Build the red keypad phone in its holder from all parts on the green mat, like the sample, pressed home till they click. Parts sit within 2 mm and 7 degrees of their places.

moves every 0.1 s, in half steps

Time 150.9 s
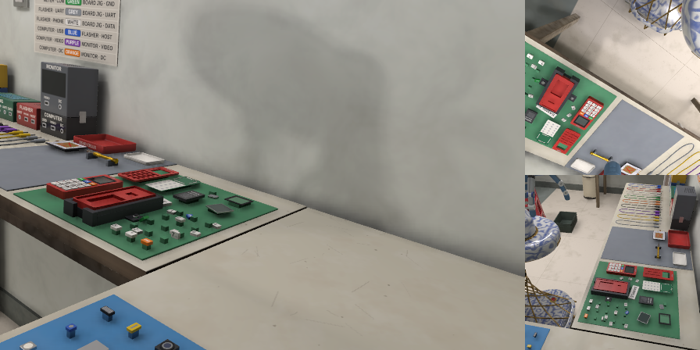C514 R405484378500600500413500549142t500418647i571541647m429541647e335428336

hold
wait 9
B503497500
B511488500
B522478500
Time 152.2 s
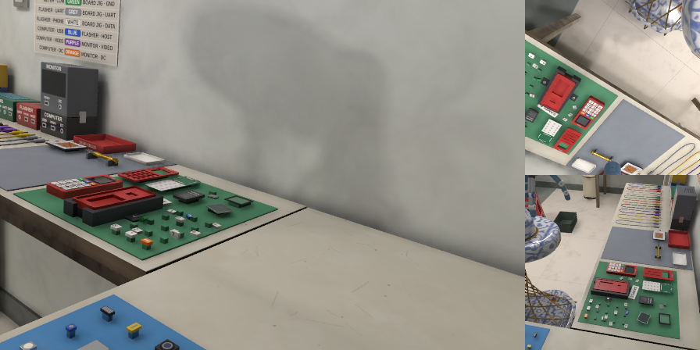C514 R407484378501600501413501549142t500418647i571541647m429541647e338428336

B531469500
B537462500
B539460500
B539461499
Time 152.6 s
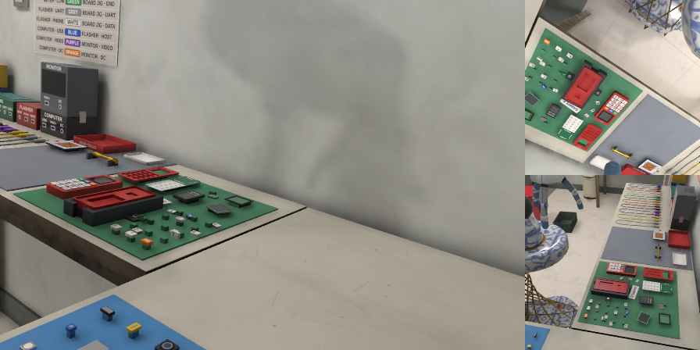C514 R428484384501600500413500549142t500418647i571541647m429541647e358428342

B535465499
B527472500
B516483500
hold
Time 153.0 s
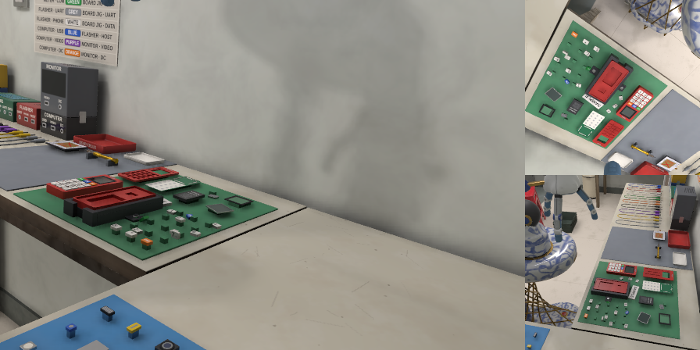C514 R445484388500600500413500550142t500418647i571541647m429541647e374428347

hold
hold
hold
hold
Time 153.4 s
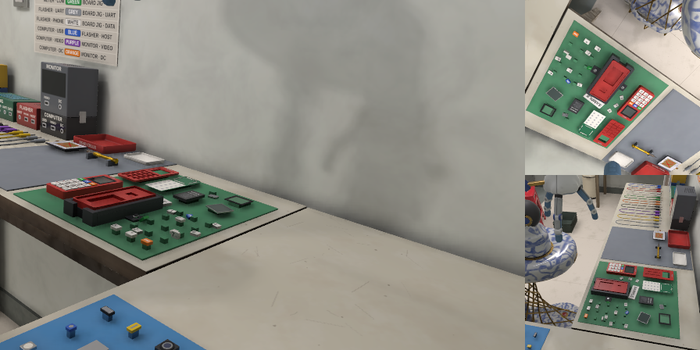C514 R445484388500600500413500550142t500418647i571541647m429541647e375428346

hold
R502504504t500504500i496498500m504498500
R506508508t500510500i492495500m508495500
R509514516t500512500i490494500m510494500
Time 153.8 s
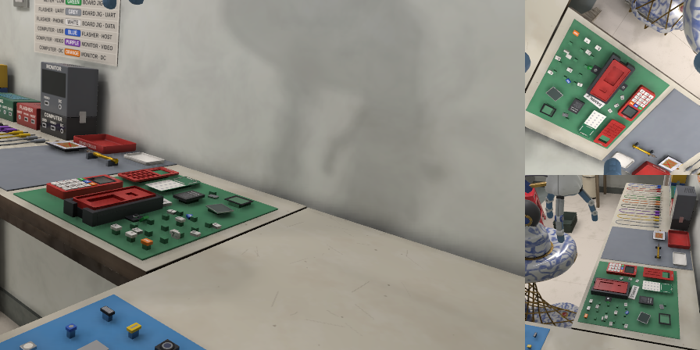C514 R445485390500600500413500550134t500425647i565537647m435537647e375428348

R511520521t500510500i491495500m509495500
R514528527500502500500t500507500i491495500m509495500
R516534532500504500500t500506500i491495500m509495500
R517538534500506500500t500505500i491495500m509495500
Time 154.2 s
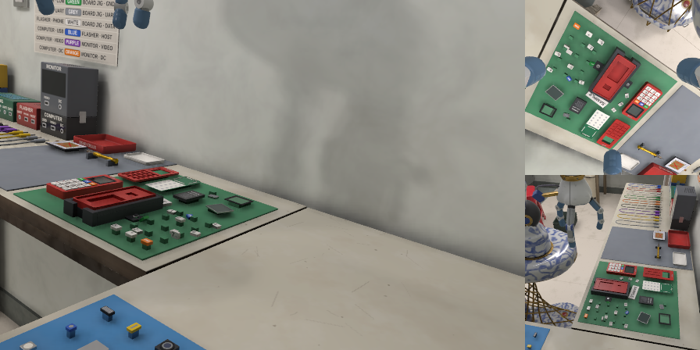C514 R448492396500600500414500551110t500435647i554531647m446531647e376427356

R519538535502508499500t500506500i491495500m509495500
R519540535501510497500t500507500i491495500m509495500
R519540535501510497500t500508500i491494500m509494500
R519540533500510500500t500508500i490494499m510494499
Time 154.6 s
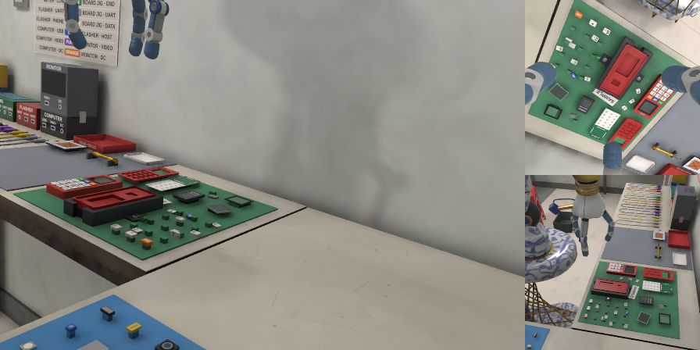C514 R452501403500600500418500557088t500444647i543525647m457525647e378427369

R519540533500512500500t500508499i490494495m510494495
R519540533502514499500t500508500i490494491m510494491
R517540534502514499500t500508500i489494487m511494487
R517540534502514499500t500510495i491495490m509495490
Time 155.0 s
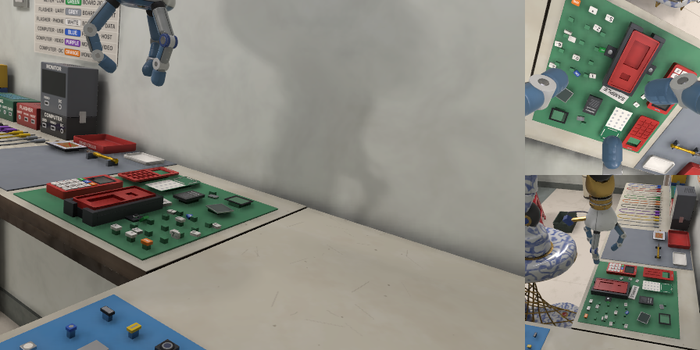C514 R456509411500600500424500565060t500454647i530517636m470517636e381429382

R519540535499516498500t500512491i496498494m504498494
R519540533499516498500t500512488i497499498m503499498
R517540534502516499500t500511491i498499499m502499499
R517540534502516499500t500510498i491495496m509495496e515522550
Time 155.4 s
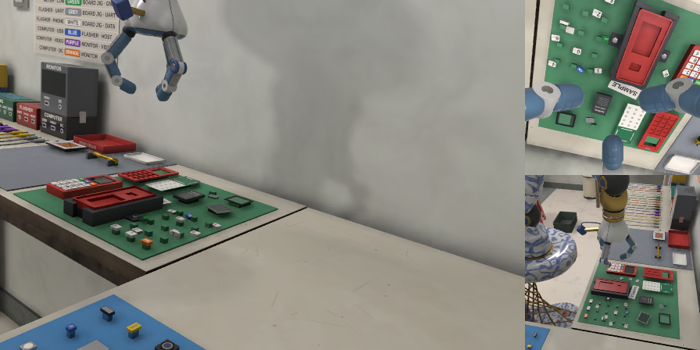C514 R460518418500600500432500574044t500469634i526515632m474515632e384433393

R519540533502516499500t500496504i500499500m500499500
R517540534500514500500t500497501
R519540533500514500500t500499496i504502502m496502502
R519542533502514499500t500505496i496498499m504498499
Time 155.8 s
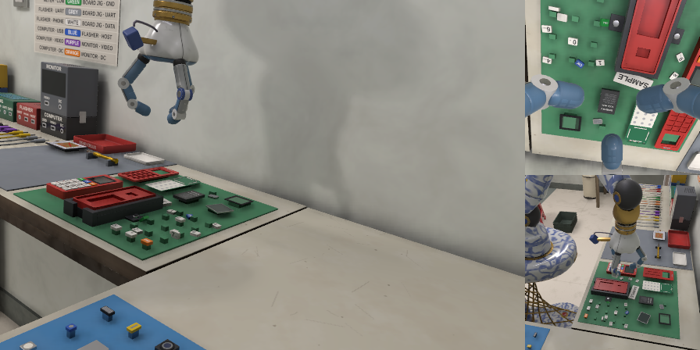C514 R463527425500600500441500581044t500468634i525514632m475514632e389439404

R517540534502514499500t500511494i486492492m514492492
R516540532502514499500t500500499i499500499m501500499
R517540534501514497500t500498500i505503502m495503502
R519540533499512498500t500496501
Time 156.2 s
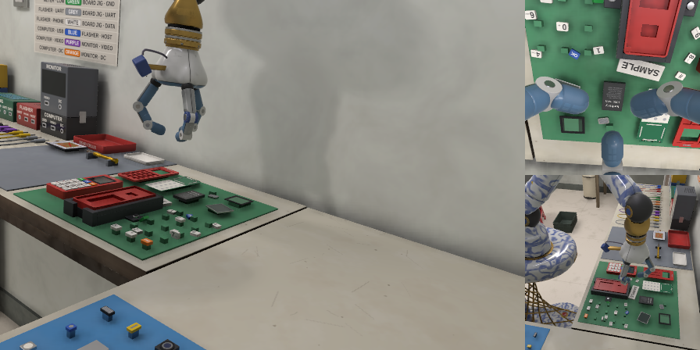C514 R467536433500600500450500586038t500471633i522513631m478513631e393445411

R519540533500510500500e519536535
R517540534502508499500e519536533
R517540534502508499500
R518538532502506499500
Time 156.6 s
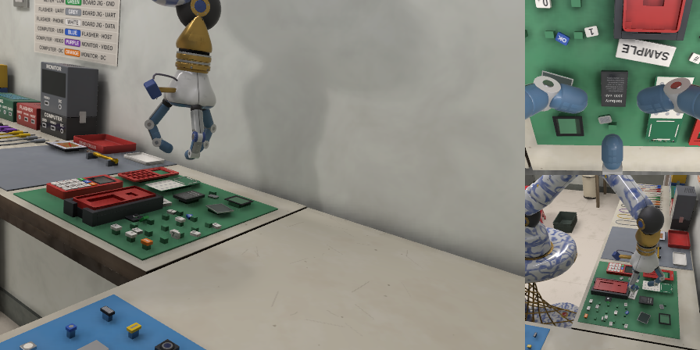C514 R471544440500600500455500589042t500471632i525514632m475514632e397453418

R517536530502504499500
R513528525
R510522519500502500500
R508514514
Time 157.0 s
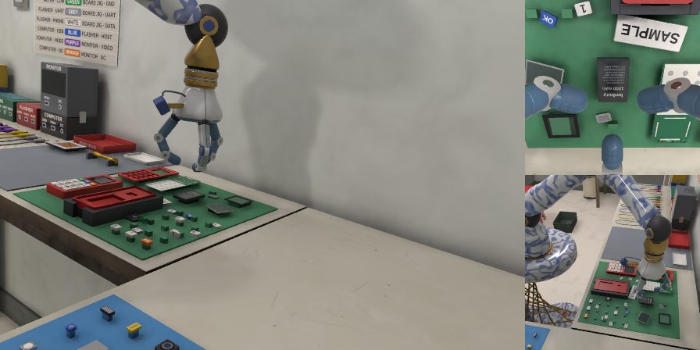C514 R474550445500600500457500590043t500471632i525514632m475514632e401459422

R504508509
hold
R500500500
hold
hold
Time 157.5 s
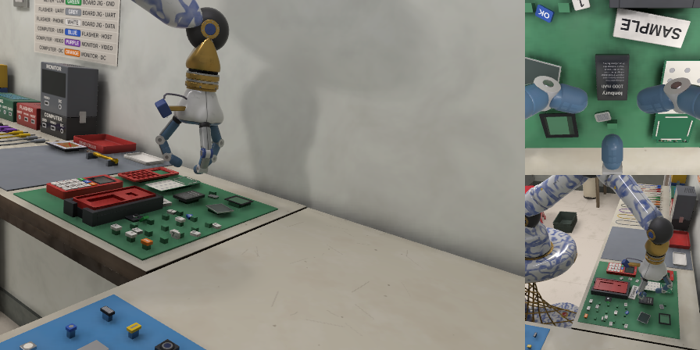C514 R474551446500600500457500590043t500471632i525514632m475514632e402460423

R500512500
R500528500499500498500
R503540501
R503544503499500498500
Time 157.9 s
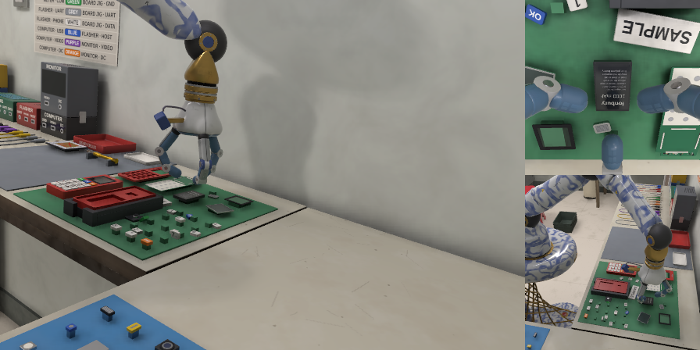C514 R474557446501600499457501590043t500471632i525514632m475514632e403462424

R503540501
R500532500e501516513
R500520500
R500512500
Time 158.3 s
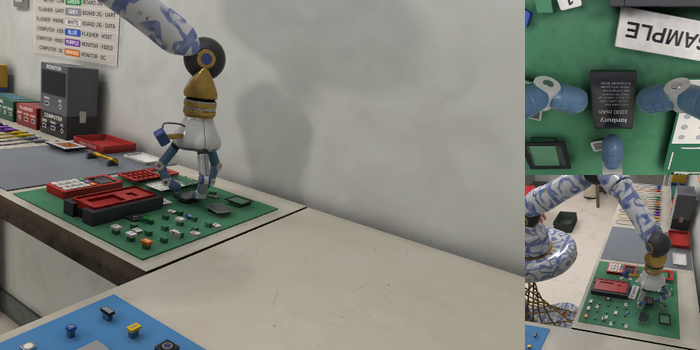C514 R475563447501600499457501590043t500471632i525514632m475514632e404465426

hold
R500502500
R500500500t500504500i498499500m502499500
Rt500506500i496498500m504498500
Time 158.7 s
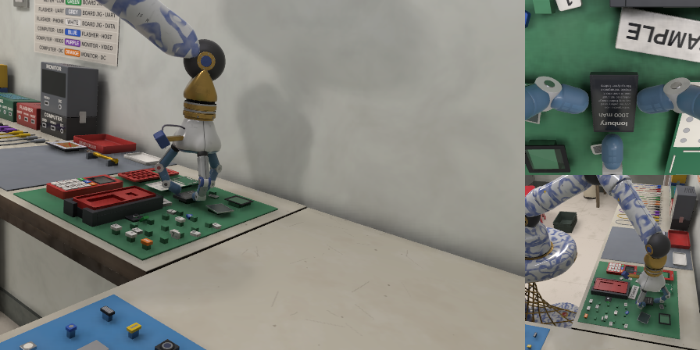C514 R475564446501600499457501590040t500472632i525514632m475514632e404466426

hold
Rt500499500i499500500m502499500
Rt500501499i497497498m502499499
Rt500501498i496497497m502499498
Rt500502499i497497498m502499499
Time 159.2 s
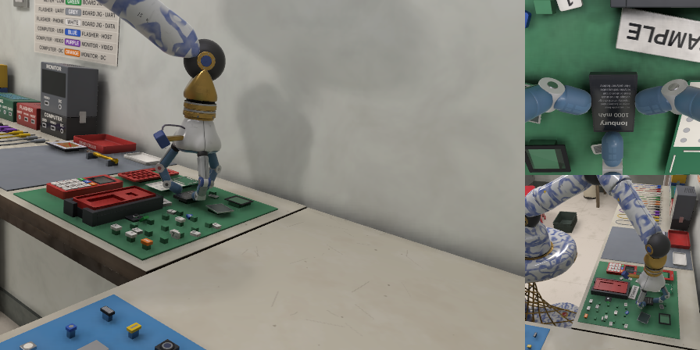C514 R475564446501600499457501590037t500473633i523514632m478513632e404466426

hold
Rt500503499i497498499
hold
hold
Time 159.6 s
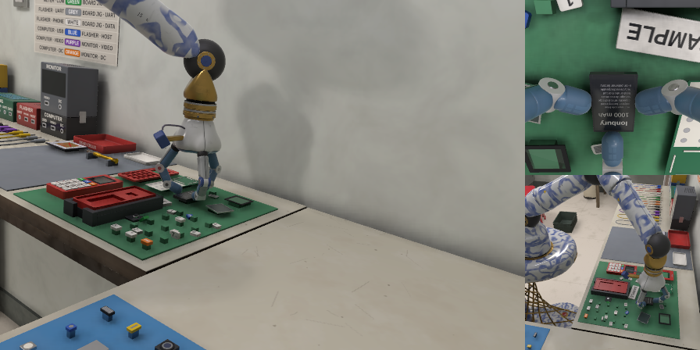C514 R475564446501600499457501590037t500474633i523514633m478513632e404466426

R496494495
R490486491
R479478481502500499500
R468474470506500498500
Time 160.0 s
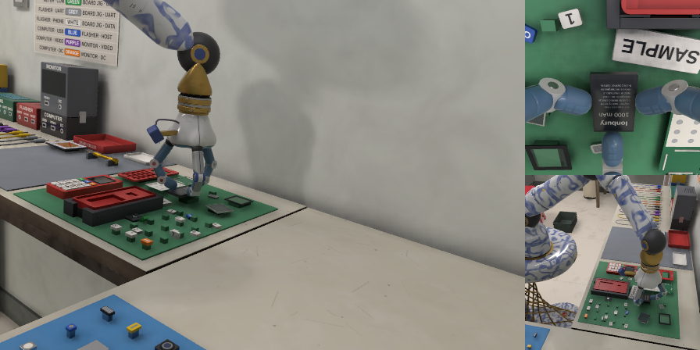C514 R472561443502600501457500590037t500474633i523514633m478513632e402462425

R453470457508500499500
R442468446511500500500
R433468440515500500500e455426436
R431470436515500500500i497496498
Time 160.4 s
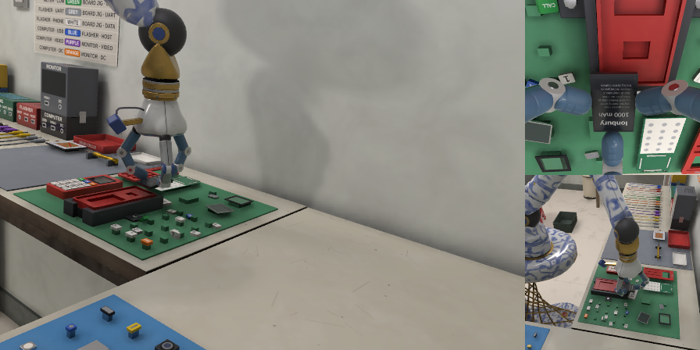C514 R459555432503599511457492590037t500474633i523515633m478513632e393447414

R432480438513500499500t500503499i496496498m503498499
R438492442509500501500
R449506452505500502500
R463514464
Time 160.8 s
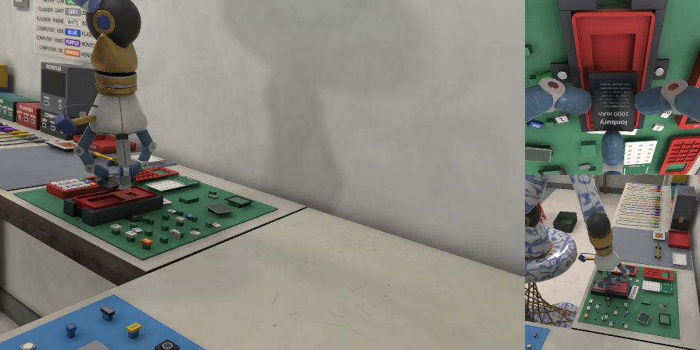C514 R447554421504598518457486589036t500474633i523514633m479512632e387436399

R478518479m501499499
R490516491i497497498
Rm501500499
hold
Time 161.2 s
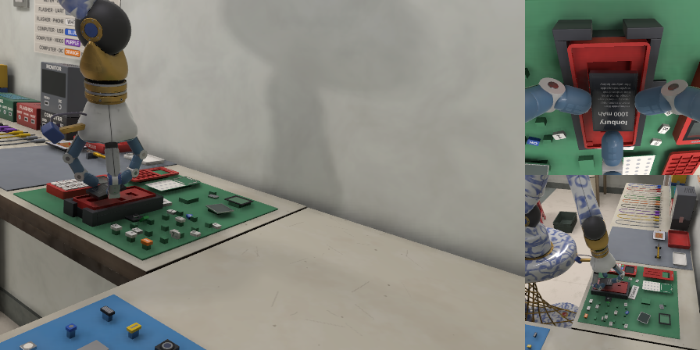C514 R445557419503598517457486589036t500474633i523514633m479512632e388436398

hold
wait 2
R502500499
hold
hold
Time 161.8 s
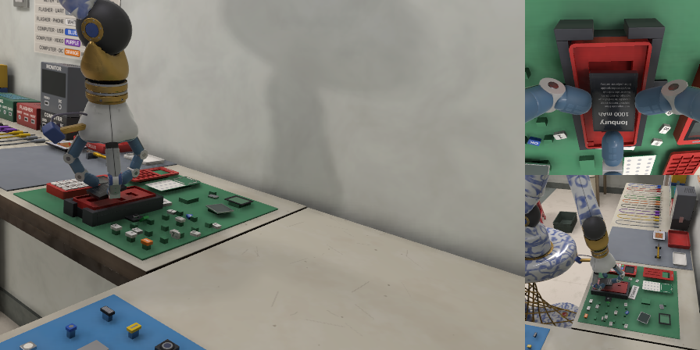C514 R445557419503599517457486589036t500474633i523514633m479512632e388436398

hold
R502506499499500503500
R502512499497500503500
R502512499
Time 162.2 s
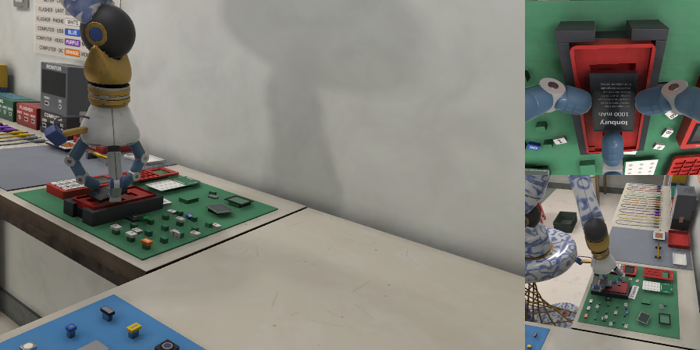C514 R445558419501599516457487589036t500474633i523514633m479512632e389437400

R500510500
R499506498
R500502496t500503498i497496498m500499500
R498502496493502494500e484502513
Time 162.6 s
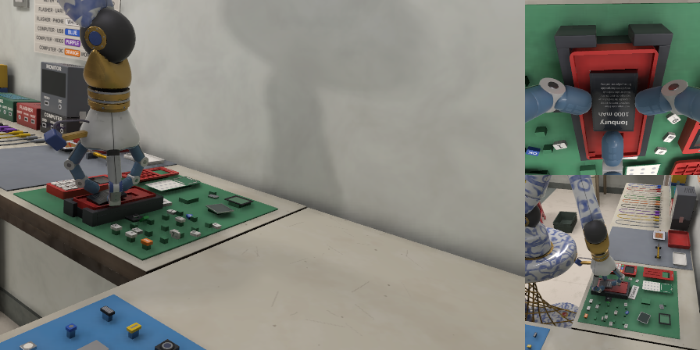C514 R445559418502599515457487589036t500474633i523515633m478512632e390438400

R497504499486502488500
R499504503481500497500
R501504502481500506500m502500499
R502504504482500510500
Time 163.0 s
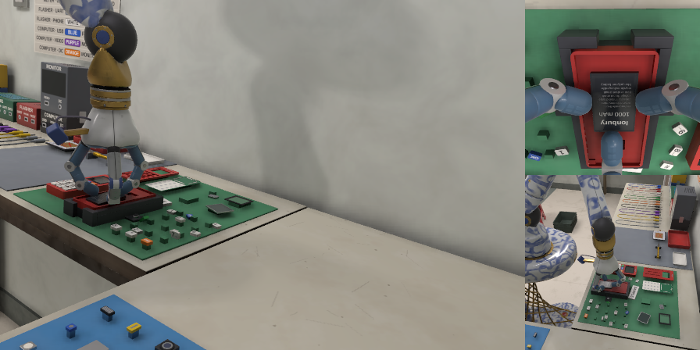C514 R445560418503600502457499590036t500474632i523515633m478512632e386440407

R501504502486500508500
R501504502493500505500
Rt500502499i498497499m501499500
Rt500501500i499499500m500499500
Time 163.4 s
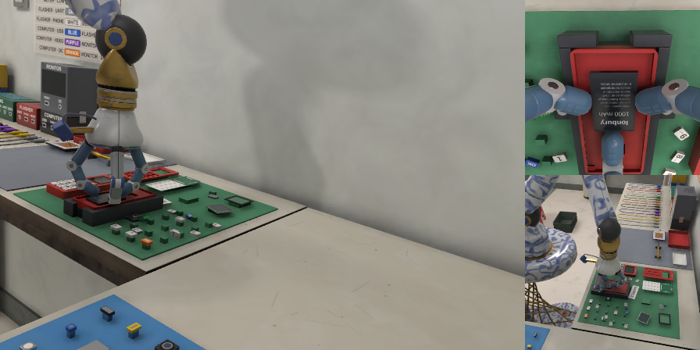C514 R445561418499600498457502590036t500474632i524514633m479512632e386443411

Rt500499500i500501500m499500500
R500500500i501501500m499501500
Rt500497500i502501500m498502500
Ri503501500m498502500
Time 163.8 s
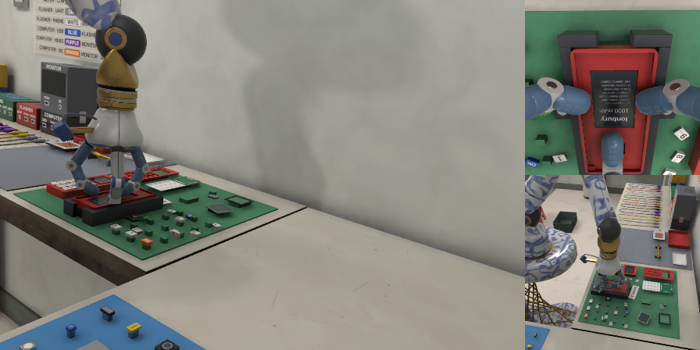C514 R445561418500600498457502590039t500472632i524515632m477513632e386443411

Rm498501500
Rt500498500i502501501
Ri502502501
hold
R500498500
Rt500501500
hold
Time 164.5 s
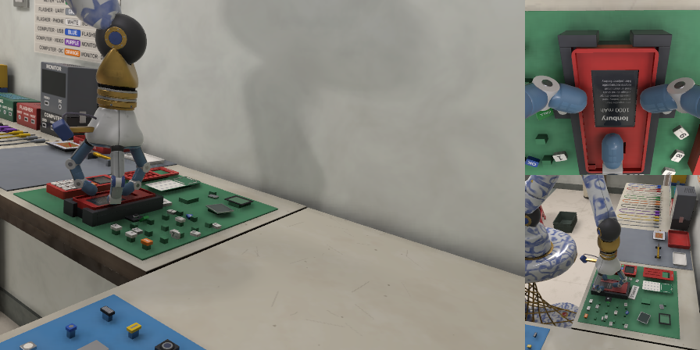C514 R445560418500600498457502590043t500470632i527516633m476514632e386443411

hold
R501492502
R501484502t500503501i498498500m502499501
R508482508t500505501i493495500m504498501
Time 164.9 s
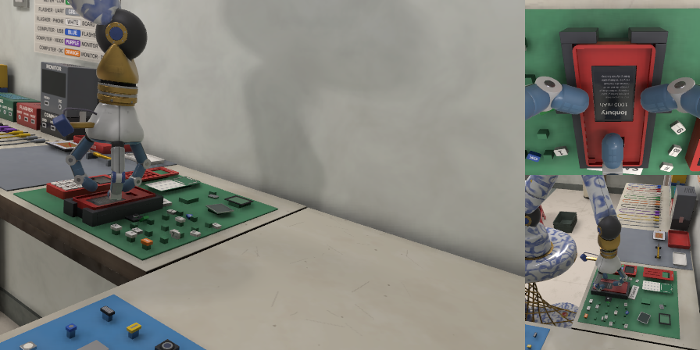C514 R445558419500600498457501590041t500472633i526516633m477514632e385442410

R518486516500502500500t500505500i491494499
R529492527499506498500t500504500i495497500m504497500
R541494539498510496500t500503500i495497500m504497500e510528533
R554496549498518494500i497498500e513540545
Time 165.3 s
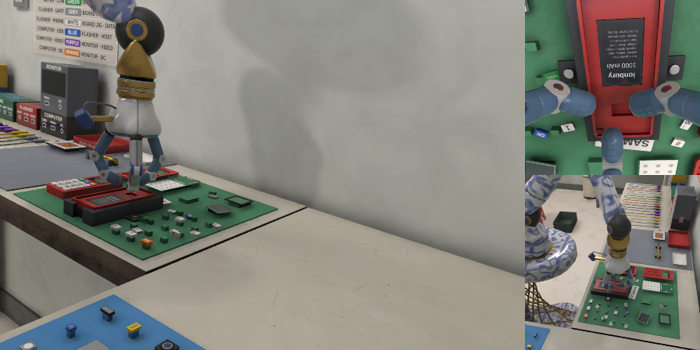C514 R452556425501600497463503593028t500477633i519511633m481510633e387445414

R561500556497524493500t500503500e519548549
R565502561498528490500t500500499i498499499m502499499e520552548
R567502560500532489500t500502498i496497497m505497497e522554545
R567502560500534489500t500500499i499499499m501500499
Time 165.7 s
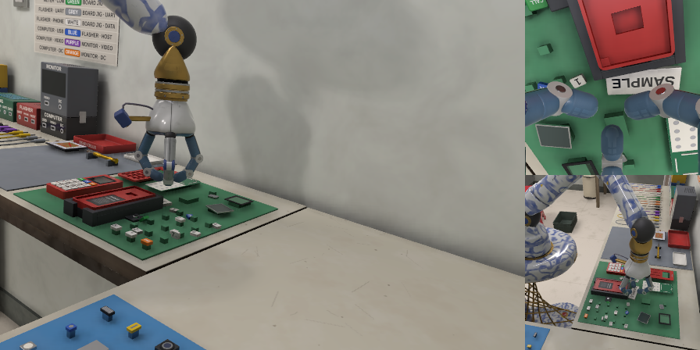C514 R467556438506600494484507599021t500479632i515509631m485508631e391457425

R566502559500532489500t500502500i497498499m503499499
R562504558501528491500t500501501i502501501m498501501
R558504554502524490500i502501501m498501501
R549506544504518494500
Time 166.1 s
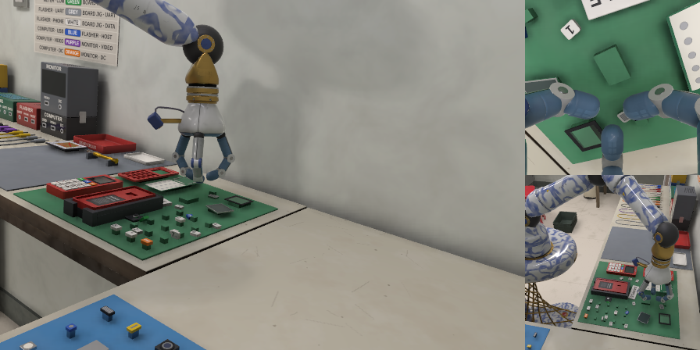C514 R480557450511599492504508600022t500480632i516509632m484509632e398469431

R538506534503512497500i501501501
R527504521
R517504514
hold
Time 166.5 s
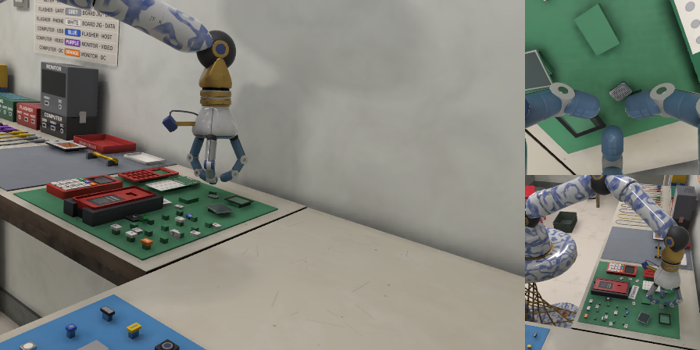C514 R485558455511599492508507599023t500480632i517510632m483510632e404475432

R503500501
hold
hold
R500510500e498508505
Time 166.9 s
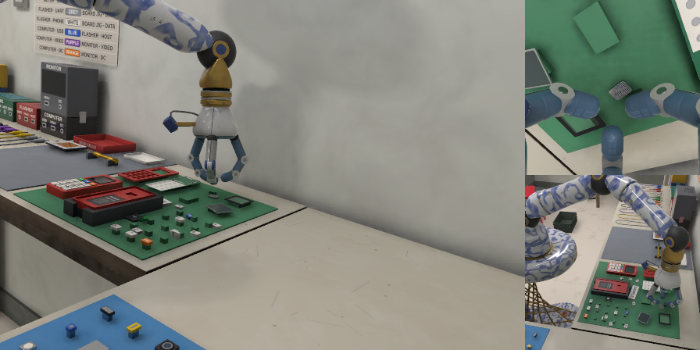C514 R485558455512599493508506599023t500480632i517510632m483510632e404475432

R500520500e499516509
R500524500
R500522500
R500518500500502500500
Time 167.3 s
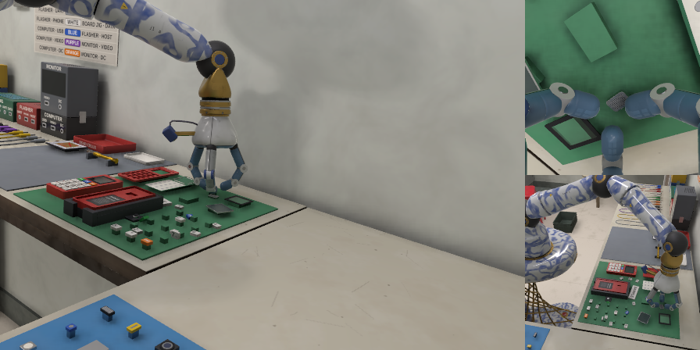C514 R485563455512599493508507599023t500480632i517510632m483510632e404478433

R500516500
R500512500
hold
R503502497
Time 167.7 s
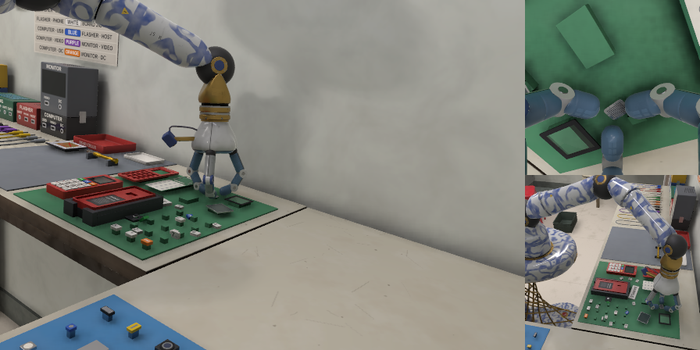C514 R485565455511599492509507599023t500480632i517510632m483510632e405479433

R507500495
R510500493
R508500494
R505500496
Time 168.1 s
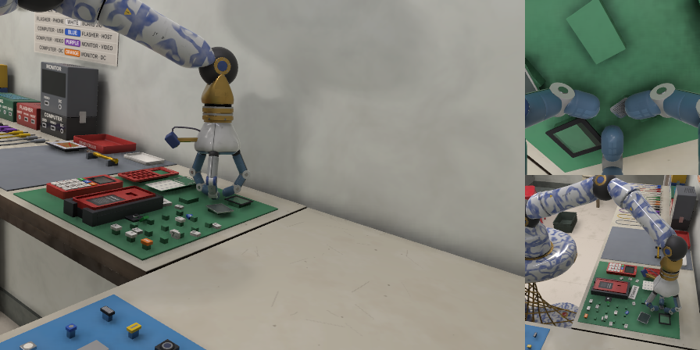C514 R486565454511599492509507599023t500480632i517510632m483510632e406480433

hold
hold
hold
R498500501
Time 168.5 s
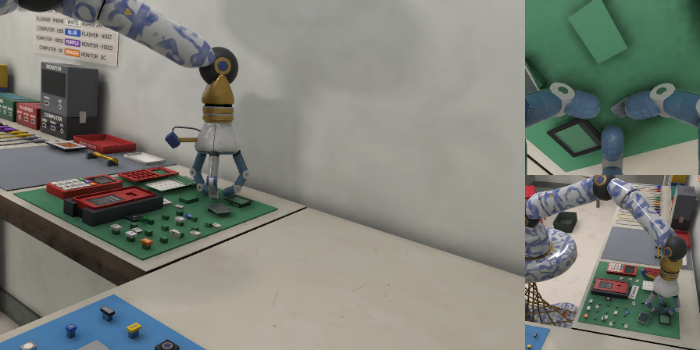C514 R486565454511599492509507599023t500480632i517510632m483510632e406479433

R498496501i500500501
R499490503
R498484501500498500500t500497500i503501500m497502500
R498486501498496501500
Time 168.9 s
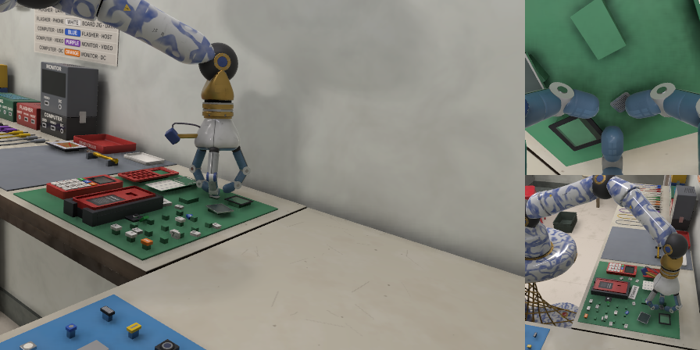C514 R486563454512599492508507599025t500479632i518510633m482510632e406478433

R497490499499490503500
R499492498501476506500i501501500
R498490496502460510500
R498486496504444514500
